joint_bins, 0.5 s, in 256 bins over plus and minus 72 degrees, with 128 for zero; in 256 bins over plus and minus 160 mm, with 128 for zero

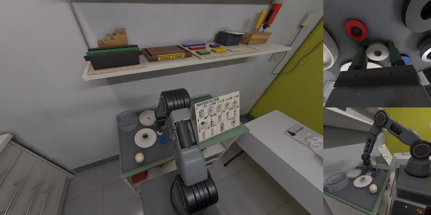R joints 3 43 107 0 30 47, 498 -23 19, 0 0 -100, -77 -64 0, 54. Torso joints 511. Base. Camera 18 139 744, 69 -25 -68, -33 -94 0

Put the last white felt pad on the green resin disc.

129 121 129 128 134 124 123 128 128 128 128
